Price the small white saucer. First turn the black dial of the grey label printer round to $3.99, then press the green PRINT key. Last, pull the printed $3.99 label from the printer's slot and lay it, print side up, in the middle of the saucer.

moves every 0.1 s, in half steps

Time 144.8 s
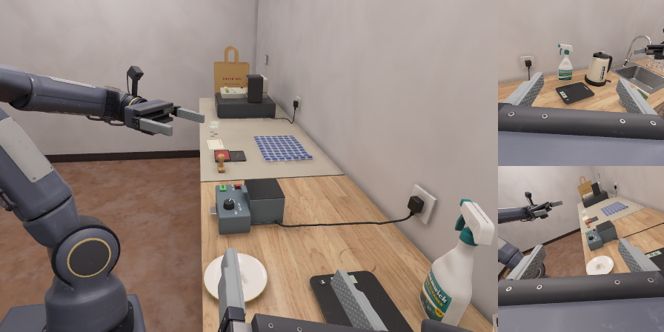C526 R508554304487509599595530509110e446518230 L466550403590507458458495409110e386520359

L500500500500500500493
L508520509505498512500
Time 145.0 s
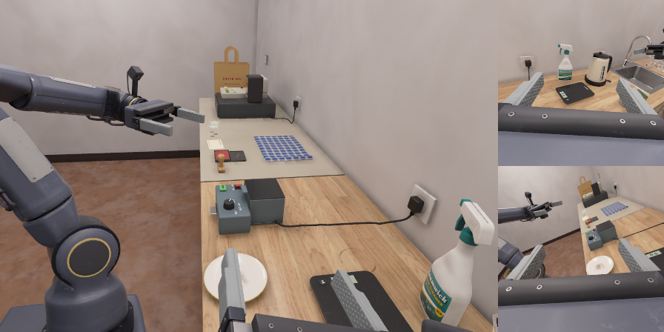C526 R508554304487509599595530509110e446518230 L466550404590508458458495409110e386520359

R499498498 L519554523511496532482
L531582537517494551500
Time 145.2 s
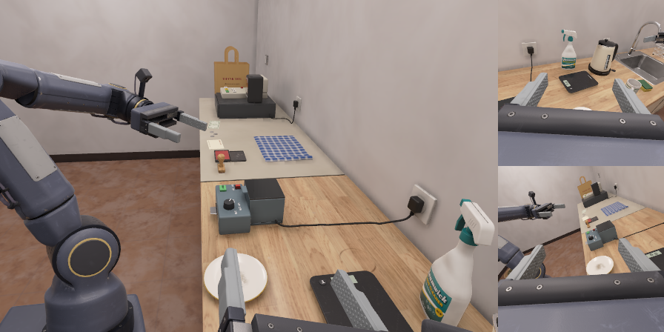C526 R508553304487509599595530510110e446518230 L469557407589523460460494408092e389519361

L537602547522492565484
L538610552525492570500
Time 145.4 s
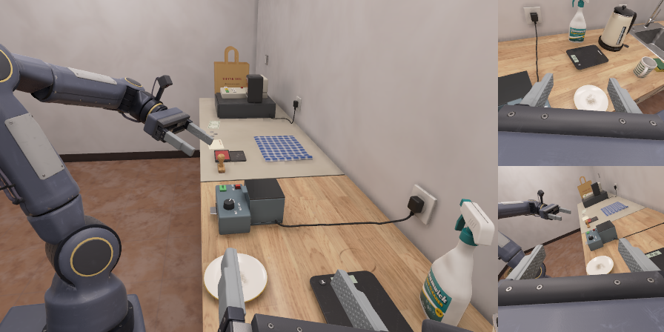C526 R508553304487509599595530509110e445518230 L473569412581548465465492407081e394518364

L535610552525492570490
L533608553523490569500
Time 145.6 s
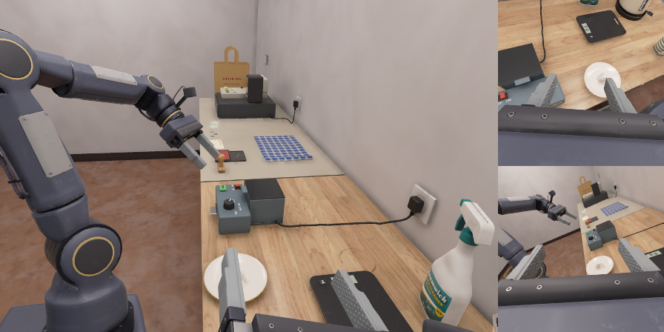C526 R508553304487509599595530509110e445518230 L477581418566570473469492405071e399516368

L530606555525490570490
L529604554526490572500
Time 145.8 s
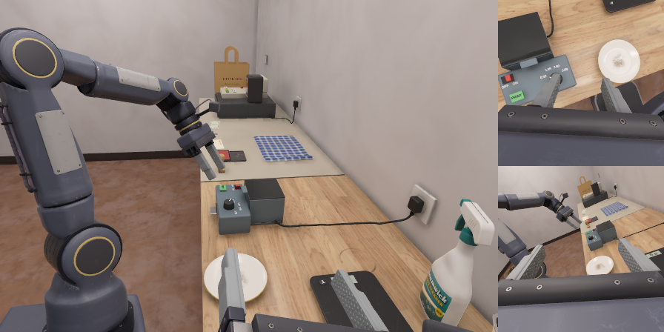C526 R508553304487509599595530509110e445518230 L480592424546587482475493404061e406516374

L528600552525492570493
L525592549522492565500
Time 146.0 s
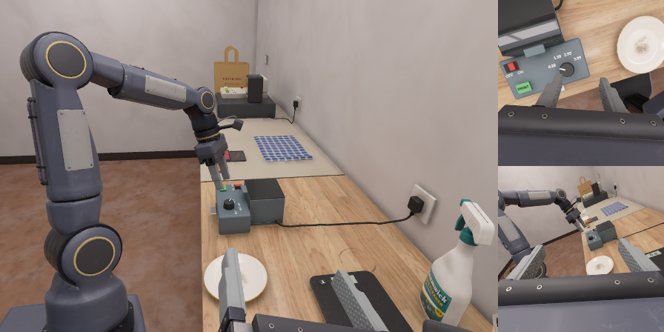C526 R508553304487509599595530509110e445518230 L484603429522597491479495402054e414517383

L521578545522492555500
L513550528516494538500
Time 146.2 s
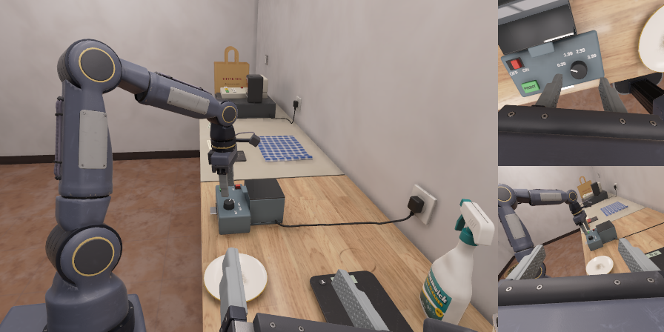C526 R509554304487509599595530509110e445518230 L486611434504600498482499402054e423520392

L503520510
hold
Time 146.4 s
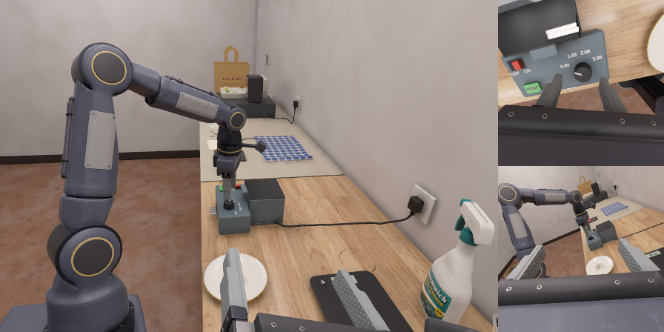C526 R509554304487509599595530509110e445518230 L487612435500600500483500402054e427522394

hold
R497500500
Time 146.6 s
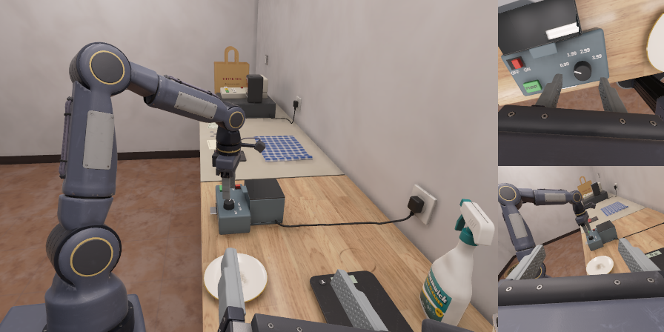C526 R508553304487509599595530509110e445518230 L486612435500600500483500402054e427522394

L500500500
L499506498500500500491
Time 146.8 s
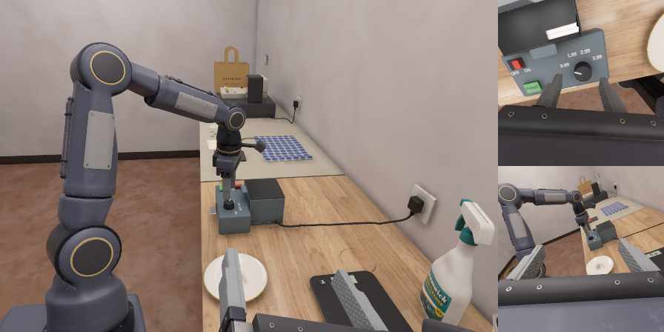C526 R508554305487509599595530509110e445518230 L487612435500600500483500402054e427522394

L496526495
L495546494500500500488
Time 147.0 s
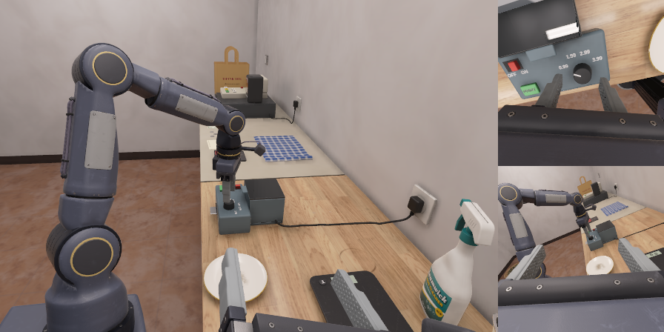C526 R508554304487509599595530510110e446518230 L486616434500600500483500402047e428522395

L496548495
L499536498
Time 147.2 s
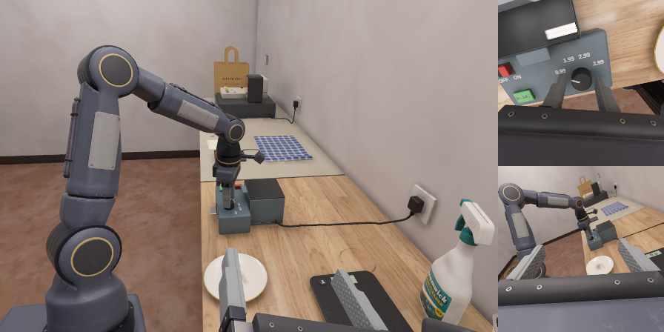C526 R508554305487509599595530510110e445518230 L486621434500600500483500402042e429523396

L499518498
hold
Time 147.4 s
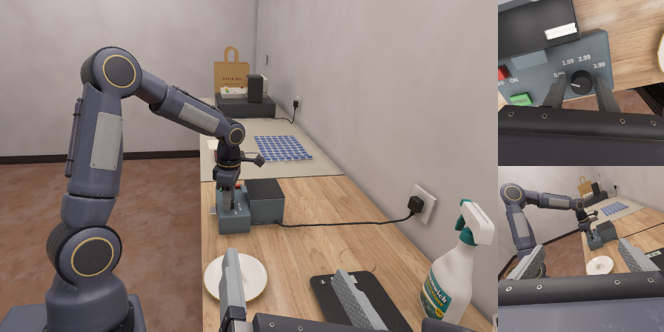C526 R508554305487509599595530510110e445518230 L486623434500600500483500402042e430523397

hold
L499498498500500500480
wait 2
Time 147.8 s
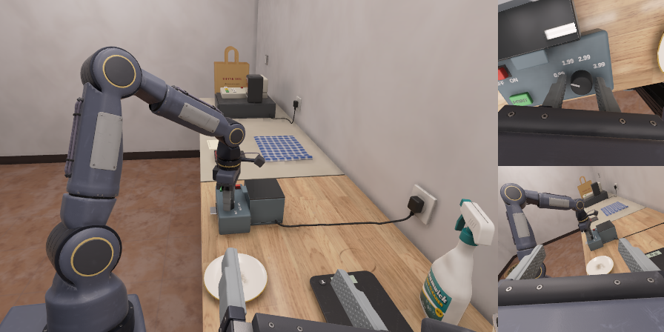C526 R508554305487509599595530509110e445518230 L486623434500600500483500402042e430523397

hold
hold
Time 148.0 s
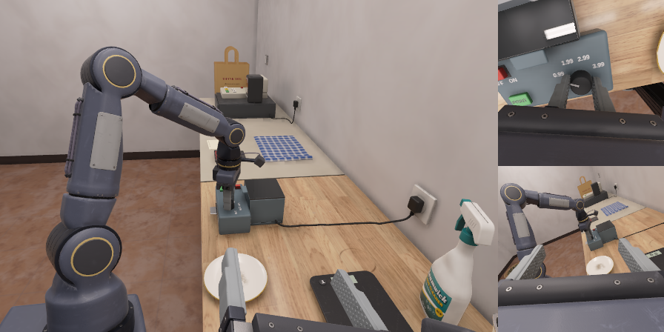C526 R508554304487509599595530510110e445518230 L486623434500600500483500402032e430523397

hold
L497498500502508499500
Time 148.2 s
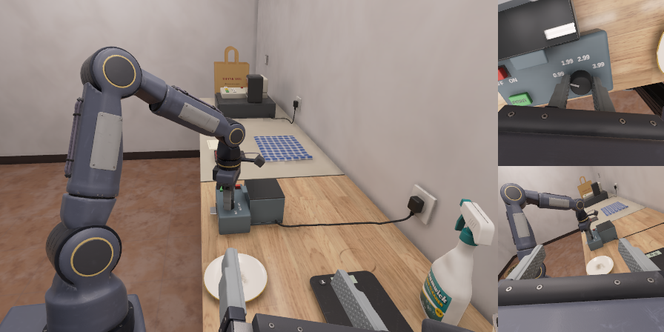C526 R508554304487509599595530510110e445518230 L486623434500600500482500402032e431523397

L497498500502534499500
L497498500500562500500
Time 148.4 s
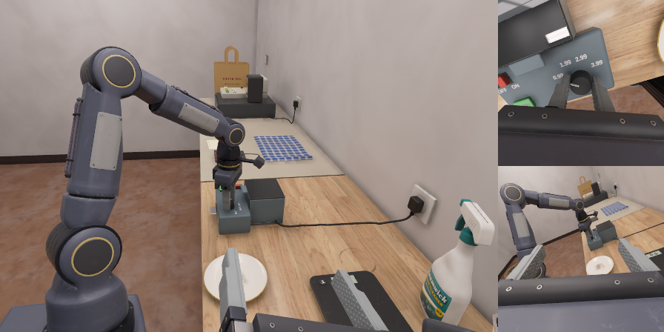C526 R508554305487509599595530510110e446518230 L486623434500600500466500406032e430523397

L497498500500588500500
L497498500500600500500
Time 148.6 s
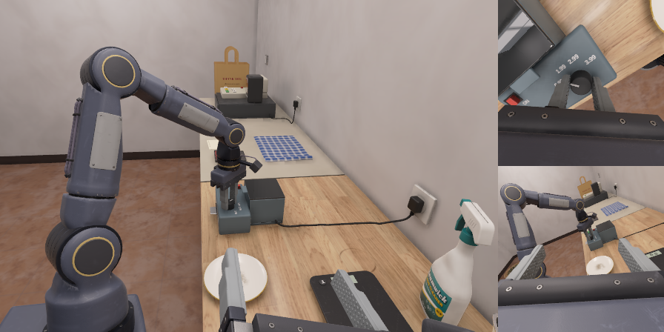C526 R508554304487509599595530510110e445518230 L486623434500600500444500417032e430524397

L498498501500604500500
L498498501500604500500
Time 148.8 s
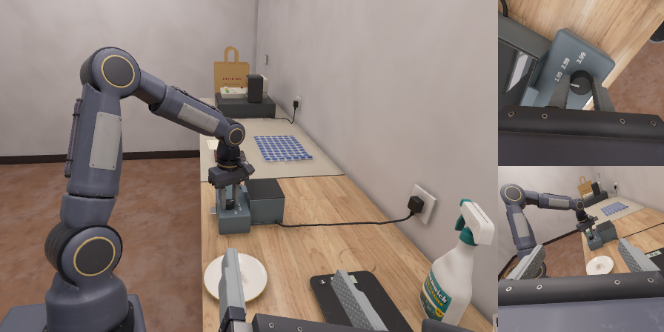C526 R508554304487509599595530510110e445518230 L486623434500600500412500452032e430524398

L498498501500606500500
L498498501500606500500
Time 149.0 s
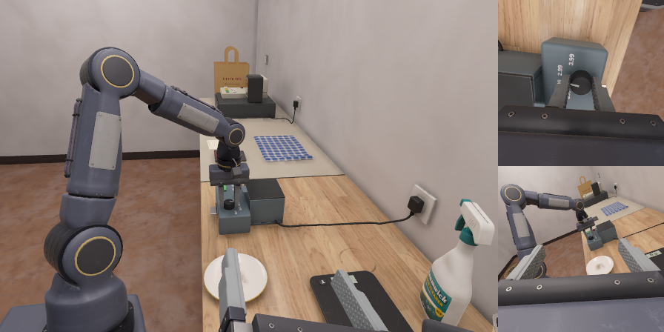C526 R508554304487509599595530510110e445518230 L486623434500600500401500490032e429524398

L498498501500604500500
L498498501500604500500
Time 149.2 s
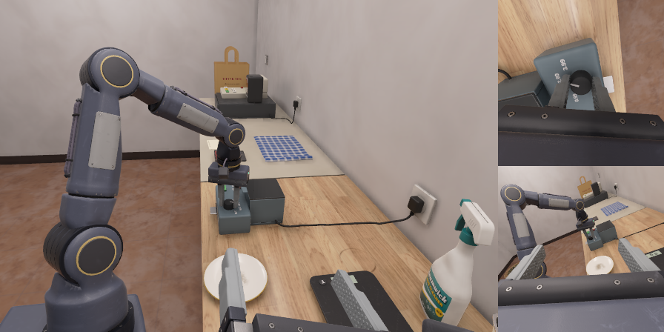C526 R508554304487509599595530510110e446518230 L486623434500600500404500529032e429524399

L498498501500592500500
L498498501500572500500
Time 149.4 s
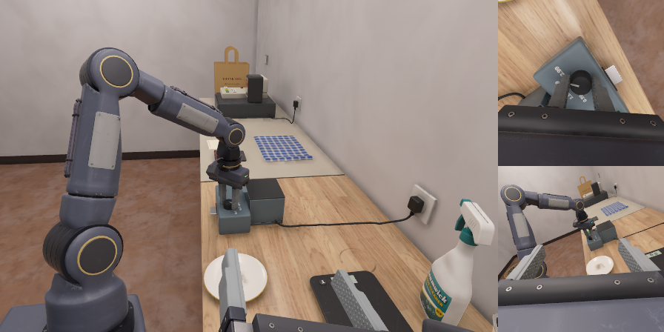C526 R508554304487509599595530510110e446518230 L486623434499600500418500558032e429524399

L498498501502540499500
hold
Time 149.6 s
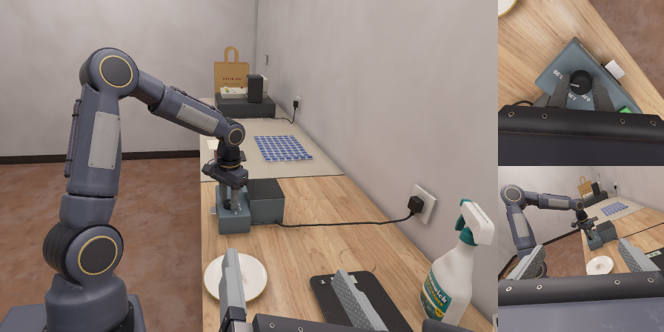C526 R508554304487509599595530510110e446518230 L486623434500600500424500565032e428524399

hold
L498498501500502500514
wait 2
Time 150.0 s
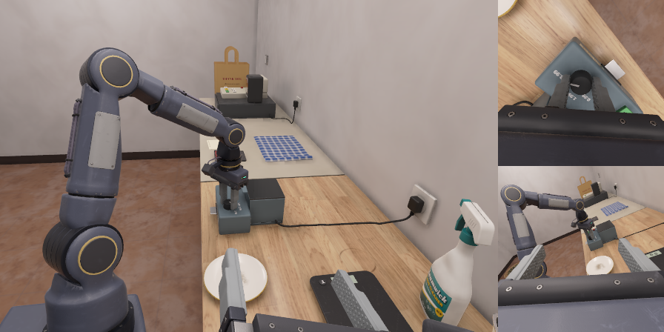C526 R508554304487509599595530510110e446518230 L486623434499600500424500566032e428524399

hold
hold
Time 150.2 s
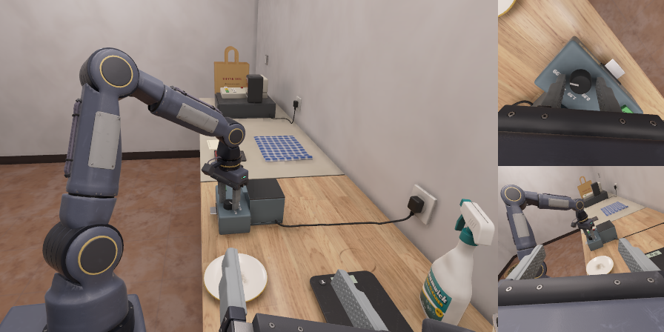C526 R508554305487509599595530509110e446518230 L486623434500600500425500566046e428524399

L499498498
hold
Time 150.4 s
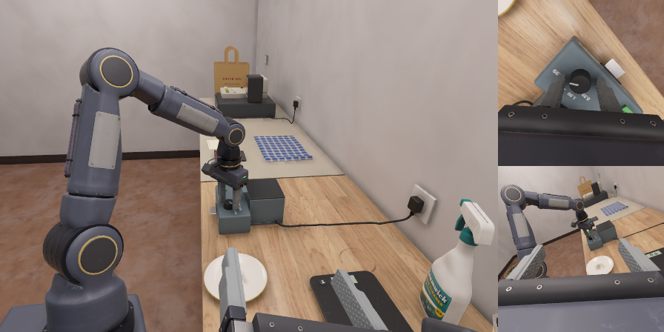C526 R508554305487509599595530510110e445518230 L486623434500600500425500566046e428524399

L497484497499494498500
L497462497499482498490
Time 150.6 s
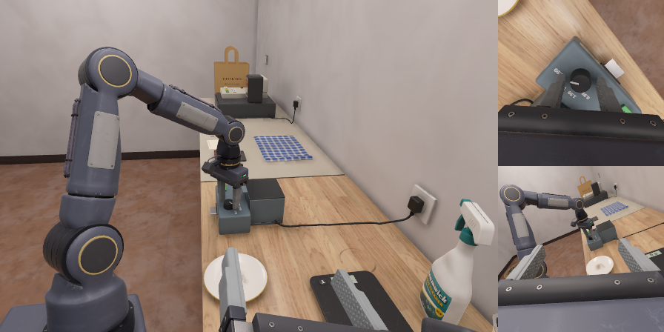C526 R508554305487509599595530509110e445518230 L486622434500600500424500565046e428524399

L497454505498462494500
L496462514494440487478
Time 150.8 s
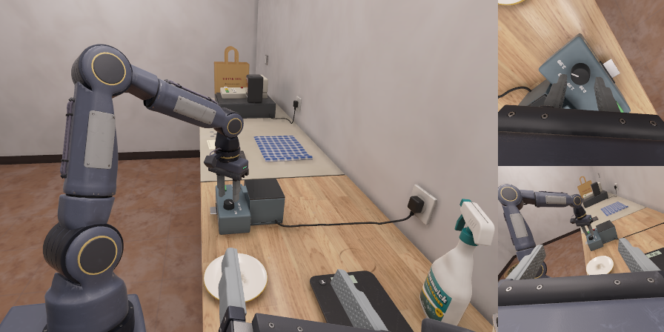C526 R508554304487509599595530510110e445518230 L486616435503600499413503550034e426523397

L494478524490426482500
L495490528489420478487
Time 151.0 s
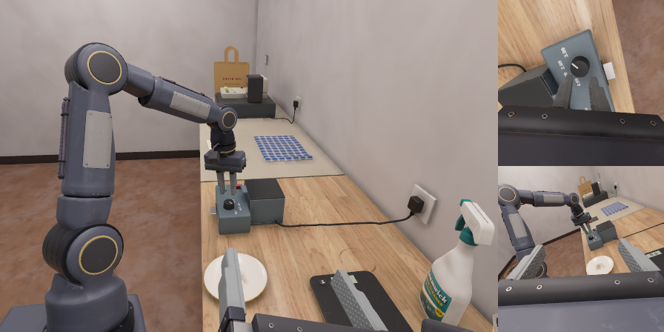C526 R508554304487509599595530510110e445518230 L486614438511599497403512522017e424522395

L494498531489420478500
L491500530488422476494
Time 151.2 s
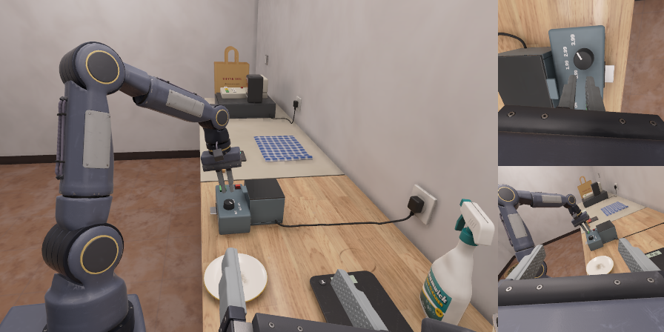C526 R508554305487509599595530510110e445518230 L485614441520598497402520492007e423521394

L491500530485420476500
L491500530481422477495
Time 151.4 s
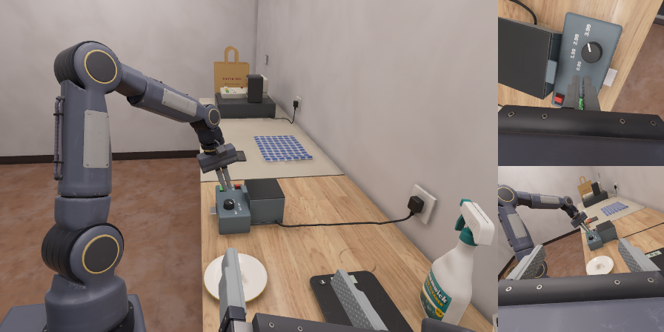C526 R508554305487509599595530510110e446518230 L485614444529596499411527463000e422521393

L491502530478424477500
L493502532474424475500
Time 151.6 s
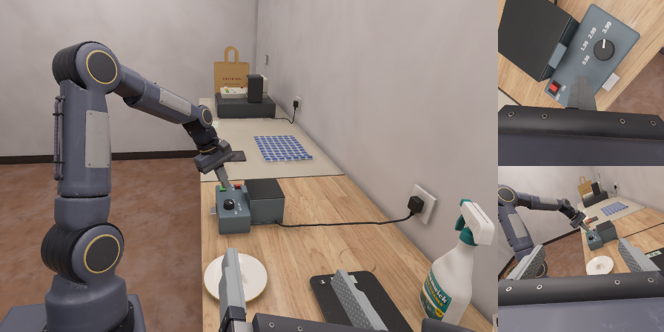C526 R508554305487509599595530510110e446518230 L484614448538593500428529437000e421521393

L493504529471426475500
L493506529468426474500
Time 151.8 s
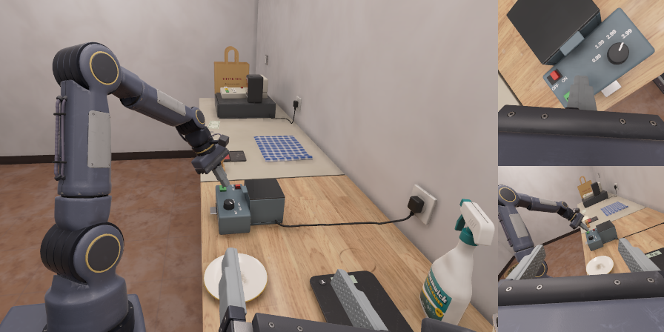C526 R508554305487509599595530510110e446518230 L483615451547588502452527416000e421521394

L493506529467432473500e494508515
L491506530464432473500
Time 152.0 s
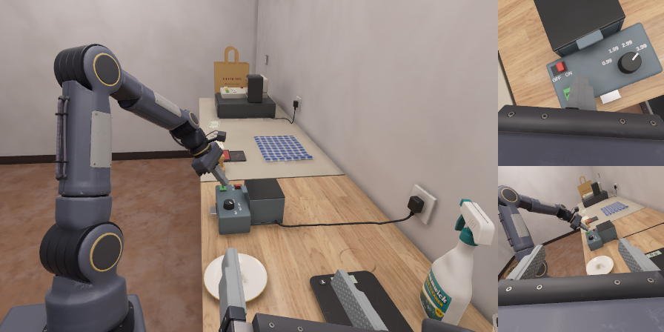C526 R508554305487509599595530510110e446518230 L483616455555584503478518404000e421522395

L491504530465434474500
L493504526470442476500
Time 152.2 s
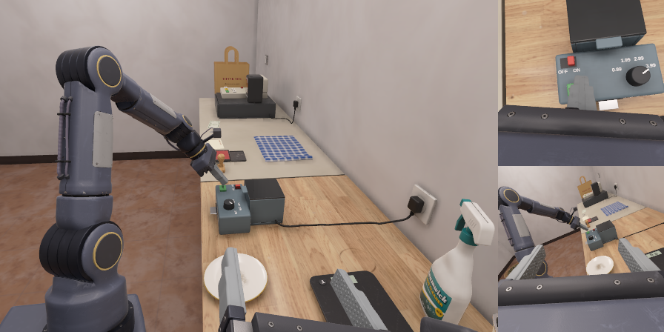C526 R508554305487509599595530510110e446518230 L482617458561579507502507400000e421523397

L494510518482462484500
L496520508491482492500
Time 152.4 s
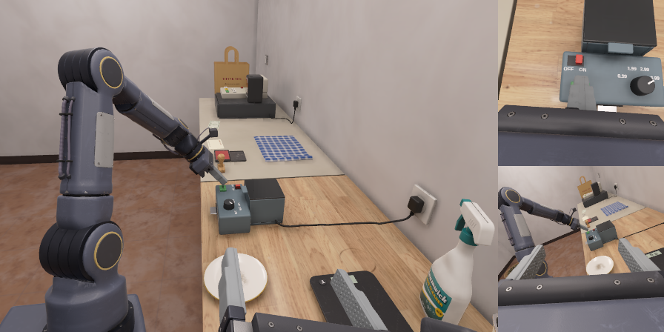C526 R508554305487509599595530509110e445518230 L482618460564576509515500401000e421523398

L498524501
L499520498
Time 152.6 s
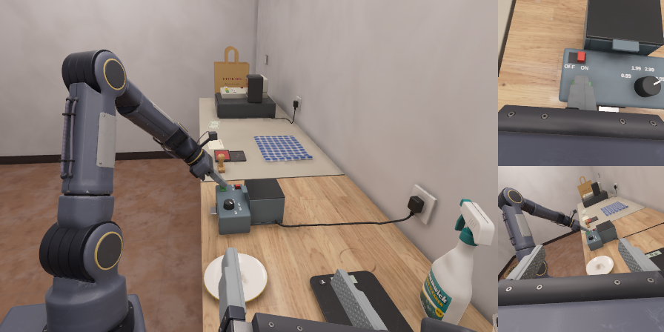C526 R508554305487509599595530509110e445518230 L482621460564576510516499401000e421524400

L499510496
hold
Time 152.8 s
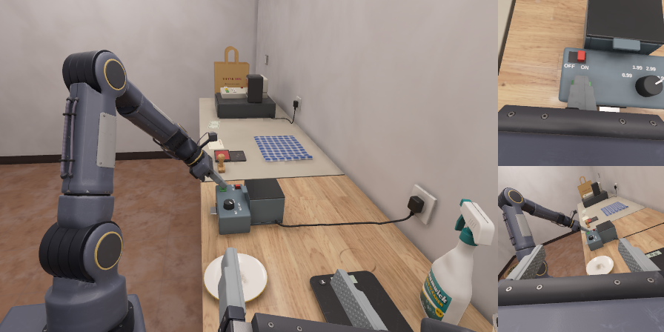C526 R508554304487509599595530510110e445518230 L482621460564576510516500401000e421525400

hold
L493490495501502502510
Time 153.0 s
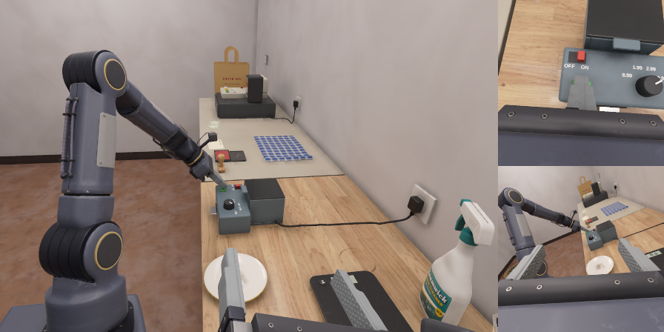C526 R508554305487509599595530509110e445518230 L481621460564576510516500401000e421525400

L481476490501502502539
L456478466
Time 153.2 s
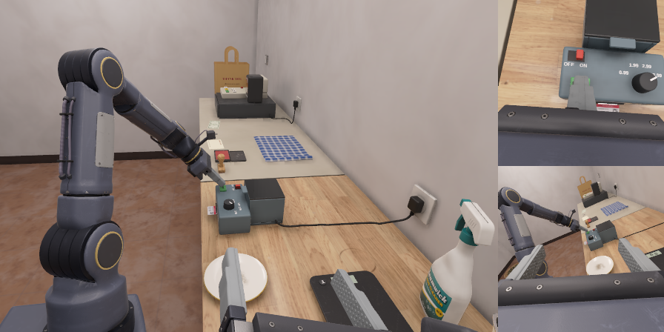C526 R508554305487509599595530509110e445518230 L479619459564576510515500401000e421523398

R497498497 L436490441498500501540
L435512431498500501540
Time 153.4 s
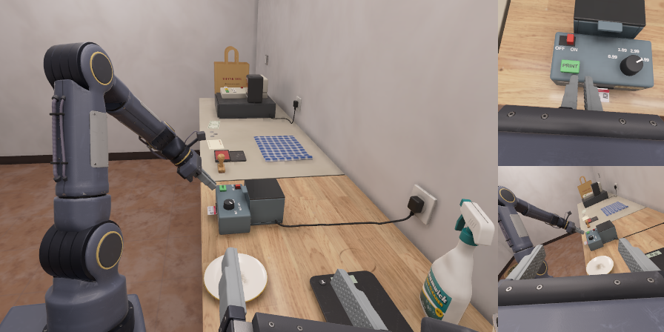C526 R508554305487509599595530510110e446518230 L472618452564576510515500401016e418521393

L449532433500500503540
L472542451500500503535
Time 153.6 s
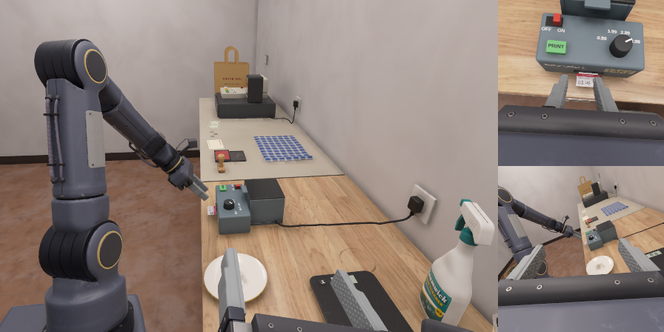C526 R508554304487509599595530510110e446518230 L467623445563577510516500401045e417519389

L492538468
L498524486
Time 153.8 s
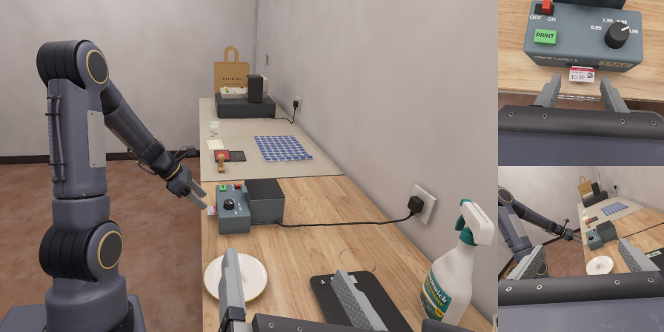C526 R508554304487509599595530510110e446518230 L467626443563577510515500401058e418519390

hold
hold
hold
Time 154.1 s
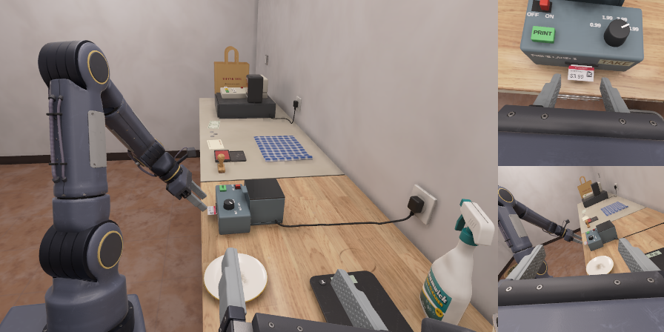C526 R508554304487509599595530510110e446518230 L467627443563577510515500401058e418520390

hold
hold
L499498498
hold
L499498498
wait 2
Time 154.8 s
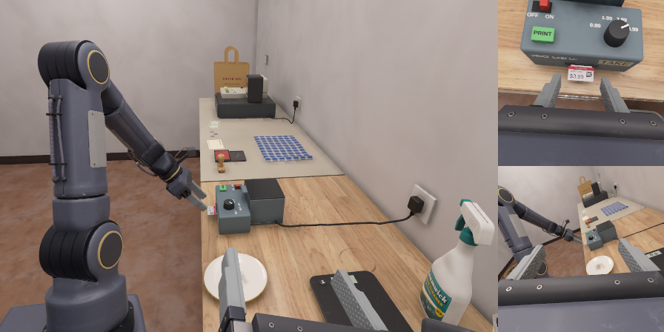C526 R508554304487509599595530509110e446518230 L467627442563577510515500401058e418520390

L513516500502500499497
L525532502502500499496
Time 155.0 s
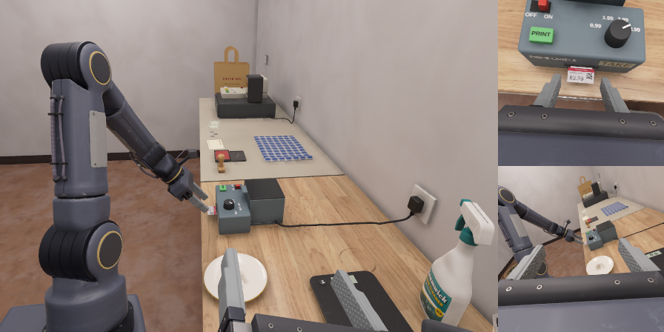C526 R508554304487509599595530509110e446518230 L469629443563577510515500401058e418520392

L525532502
L518520503
